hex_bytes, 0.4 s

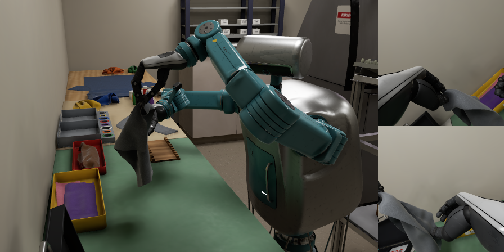R -141 346 1025, 2 33 -94, -100 -2 -2, 25, tips 15 27 124, 21 66 125, 4 66 126. L -114 217 915, -36 93 -9, 90 37 24, 0, tips 16 -40 123, 22 -54 125, 4 -54 125. Base. Camera 589, 0 31 95, 100 0 0

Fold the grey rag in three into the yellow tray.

83284A7B792E7EE79DBD18008008008008008008008008007E87CB7D47FF891975FFF800800800800800800800800800800800800
